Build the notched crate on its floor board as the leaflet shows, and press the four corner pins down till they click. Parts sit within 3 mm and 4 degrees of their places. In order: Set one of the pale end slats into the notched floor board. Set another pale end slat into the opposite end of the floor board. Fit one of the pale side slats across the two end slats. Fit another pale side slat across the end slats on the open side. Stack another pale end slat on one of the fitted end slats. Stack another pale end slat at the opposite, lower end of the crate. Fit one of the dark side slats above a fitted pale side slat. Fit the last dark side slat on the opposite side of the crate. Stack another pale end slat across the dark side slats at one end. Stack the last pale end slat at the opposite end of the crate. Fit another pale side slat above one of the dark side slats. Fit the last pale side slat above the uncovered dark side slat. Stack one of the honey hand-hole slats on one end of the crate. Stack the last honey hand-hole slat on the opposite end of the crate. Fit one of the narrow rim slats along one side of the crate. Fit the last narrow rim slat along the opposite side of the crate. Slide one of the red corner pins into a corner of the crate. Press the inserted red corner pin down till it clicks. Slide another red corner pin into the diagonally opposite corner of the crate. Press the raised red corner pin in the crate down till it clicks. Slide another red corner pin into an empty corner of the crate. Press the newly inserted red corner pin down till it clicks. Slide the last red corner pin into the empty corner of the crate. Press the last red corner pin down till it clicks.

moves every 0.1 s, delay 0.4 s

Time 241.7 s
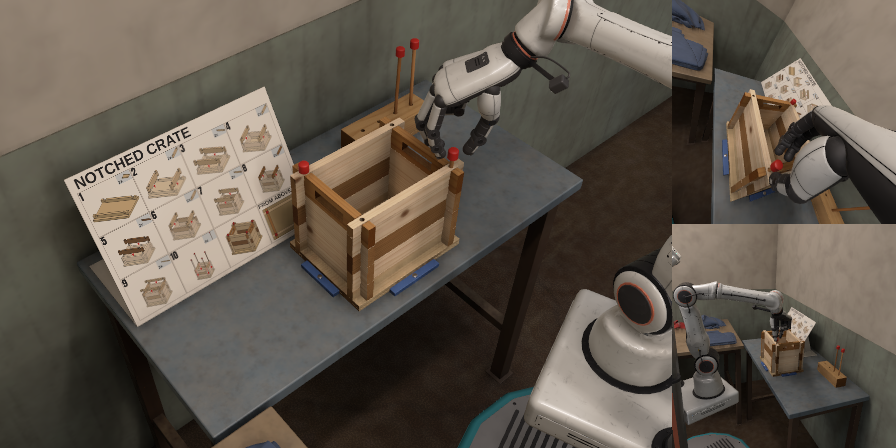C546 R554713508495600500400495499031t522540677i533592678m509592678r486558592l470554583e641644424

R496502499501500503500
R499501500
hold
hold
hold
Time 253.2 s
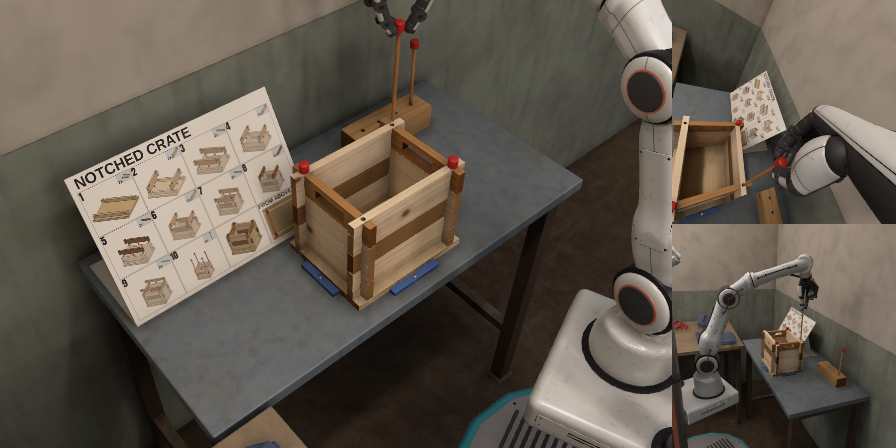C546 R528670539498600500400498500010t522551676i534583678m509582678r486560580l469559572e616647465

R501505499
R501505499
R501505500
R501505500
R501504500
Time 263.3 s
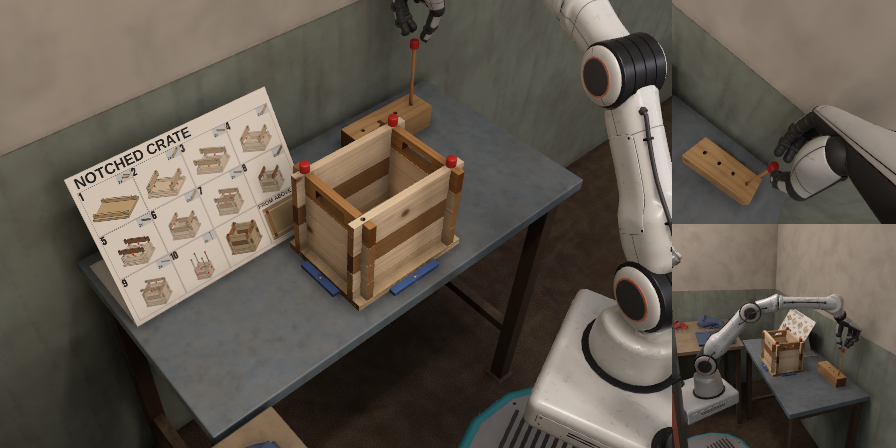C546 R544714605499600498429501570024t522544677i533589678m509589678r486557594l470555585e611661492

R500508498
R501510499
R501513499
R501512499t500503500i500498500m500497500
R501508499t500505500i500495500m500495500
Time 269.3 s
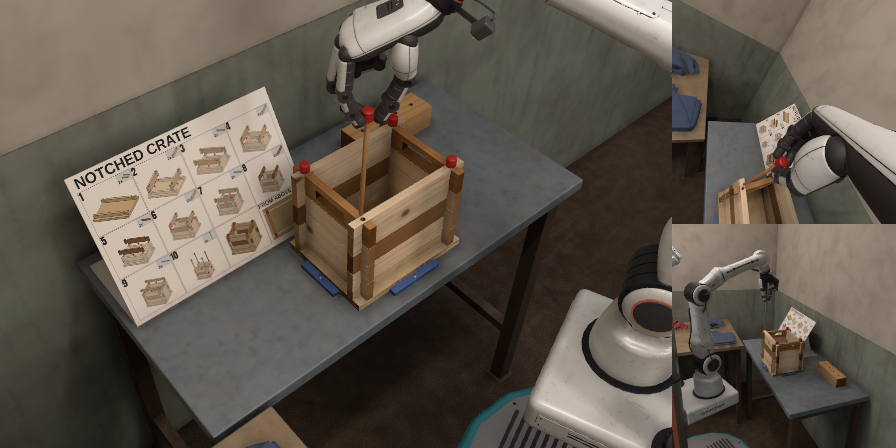C546 R513668473496600499400496499010t522551676i534583678m508581678r486560580l469560572e637642438

R501501502
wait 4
R502502501t499509497i498494498r500501499
R503504502
R503505503
R502505502
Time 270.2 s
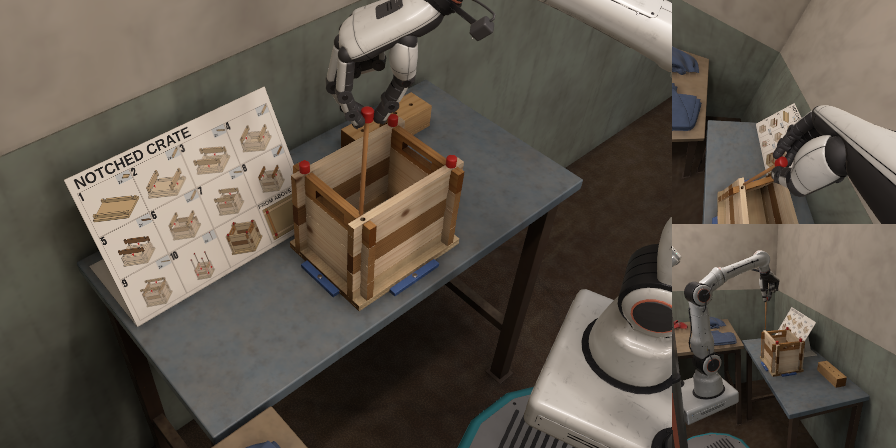C546 R513669474496600499400496499010t522551676i534583678m508581678r486560580l469560572e637642438

R501503501
R501502500
R501503500
R501504500
R501504500
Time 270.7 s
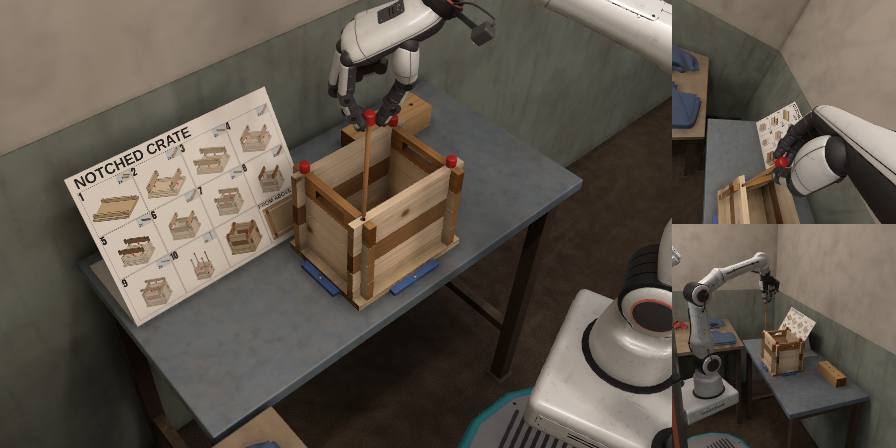C546 R514671475496600499400496499010t521551676i533583678m508581678r486561579l469560572e638642438

R501504501
R501505501
R501505500
R501505500
R501504500
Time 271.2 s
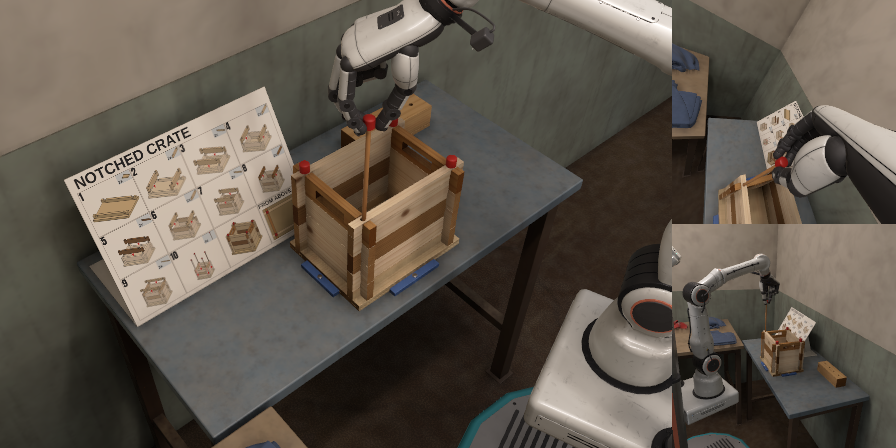C546 R514673475496600499400496499010t521551676i533583678m508581678r486561579l469560572e638642437

R501503501
hold
Rt501509497
hold
R500500500t502511497i499493498m501496498
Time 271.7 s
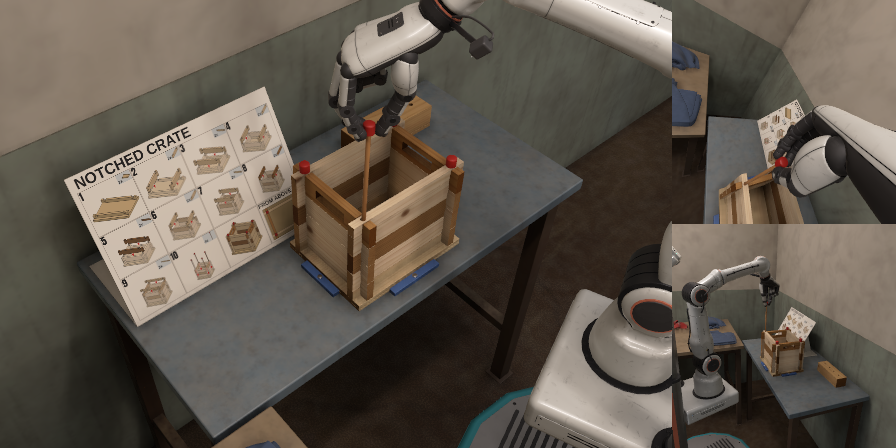C546 R514676475496600500400496499010t521551676i533583678m508581678r486561579l469560572e639642437

R500506499t502517495i499490497m500493497r500500501l501500501
R500513499t502519494i498489496m500492496
R500521499
R499527499501500499500r499501499
R498532498
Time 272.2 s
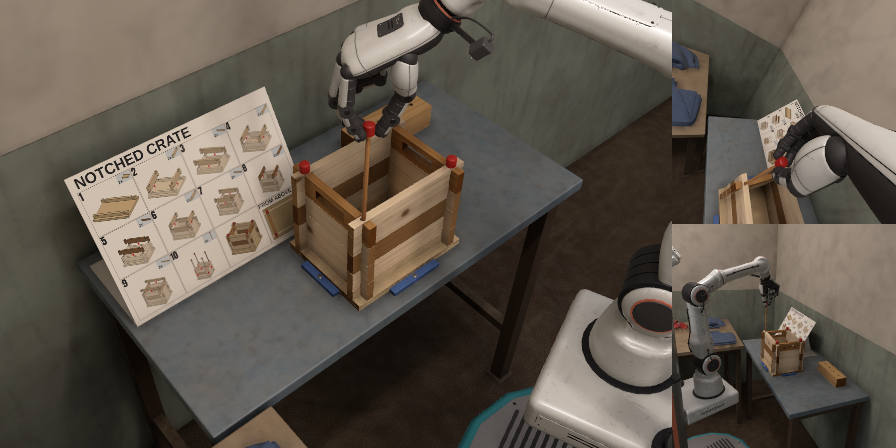C546 R514677475496600500400496499010t521551676i533583678m509581678r486561579l469560572e639642437

R498535498501500499500
R500536499
R500535500
R501532500
R501531500
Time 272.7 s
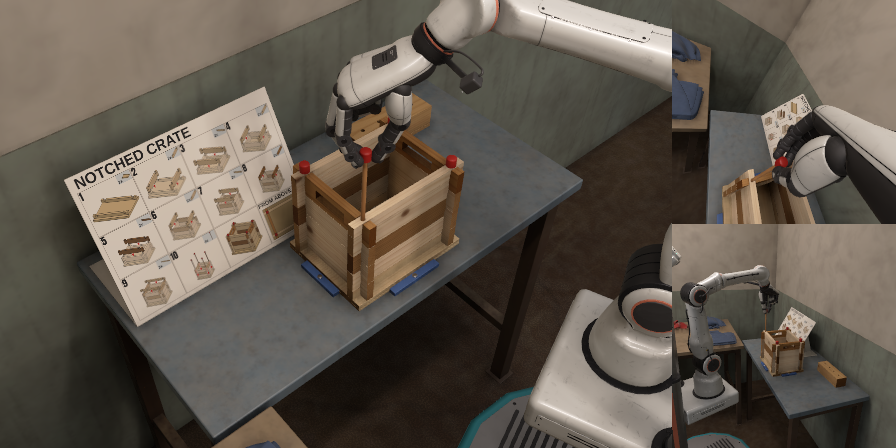C546 R513691474497600500400497499009t521551676i533582678m509581677r485561580l469560573e641642436

R501526500
R501523500
R501517501
R500512501
R500508500
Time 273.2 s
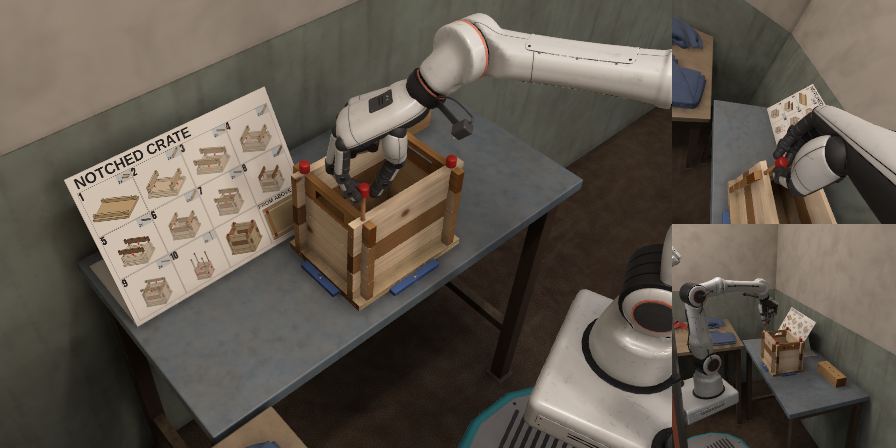C546 R513709473498600501400498499009t521551676i533582678m509581677r485561580l469560573e642642436

R501505500t502515495i499491497m500494497
Rt501506498i499497499m500498499l500500499
Rt500499500i500501500m500501500l500500501
Rt500499500m500501500l500500501
Rt500498500i500502500m500502500l501500500
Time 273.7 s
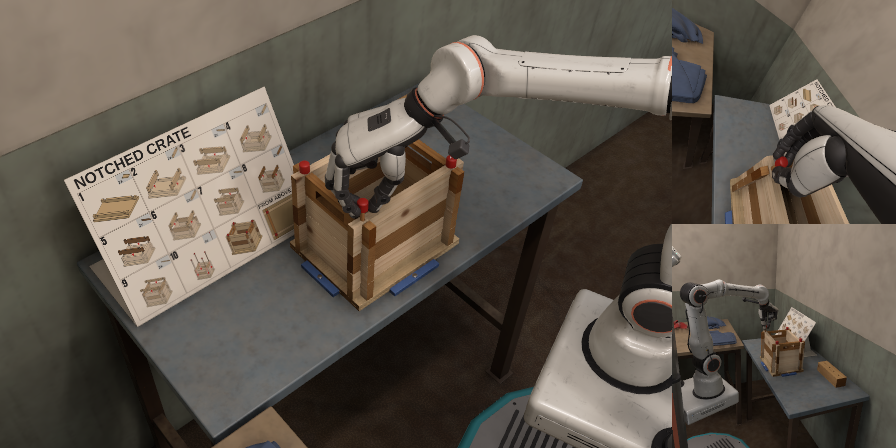C546 R513717474498600501400498499009t521551676i533582677m509581677r485561580l469560573e641642436

Rt500498500i500502500m500502500l501500500
Rt500495500i500505500m500506500r500499501l501499501
Rt500493500i500508500m500510500r501497504l500499502
Ri500506500m500507500r501495506l501498504
Ri500502500r500498509l501497508
Rt501498500l501499505
R501492500500500501500r500499504l500500504
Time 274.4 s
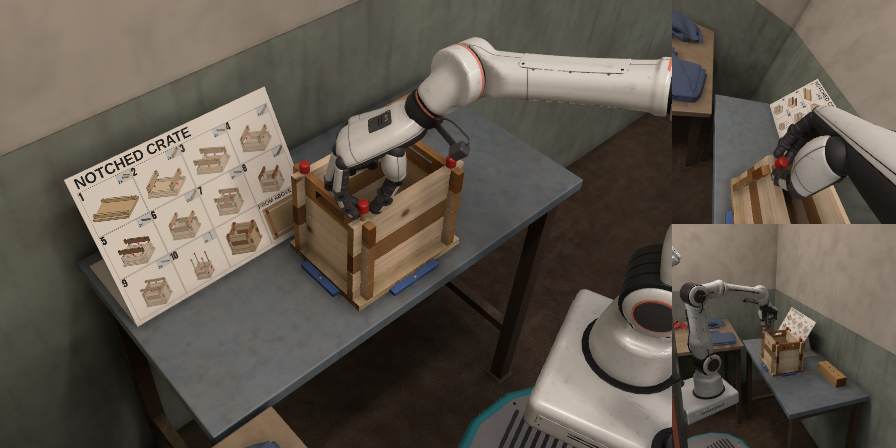C546 R513717474498600501400498499017t521547676i534587678m509585678r485561580l469559573e642642436

R501483500501500502500r500500503l501500502
R498475500502499505500r500500503l500500502
R494473499502499508500l500500502
R490481499503500510500i500501500r500500502l500499502
R487493499503500510500l501499501
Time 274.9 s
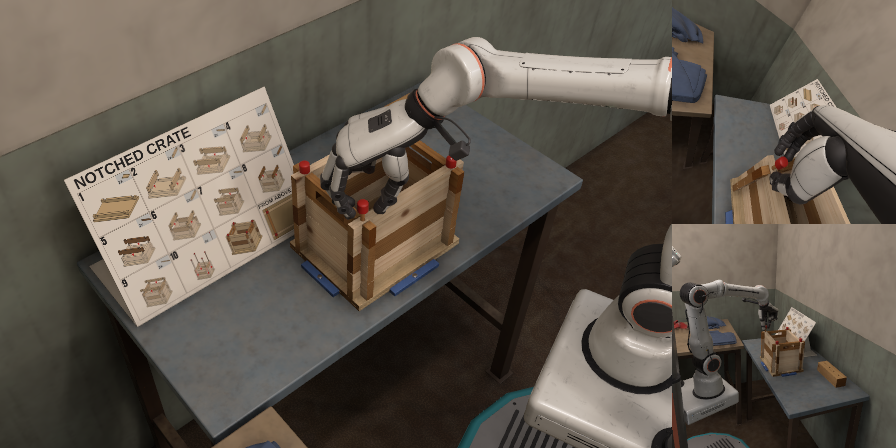C546 R513716474497600501400497499030t521541676i534592678m509592678r486557590l469557581e642642436

R490501499502500508500l501499501
R495502500501500505500
hold
R500501501
hold
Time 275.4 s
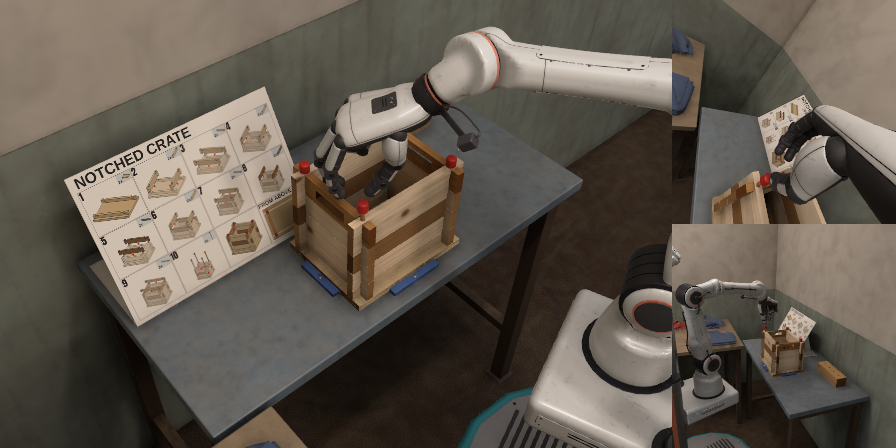C546 R508706473483598506401483498030t521541676i534592678m509592678r486557594l469556584e646643434

hold
hold
R501502500
R501504499501500501500
R501505499
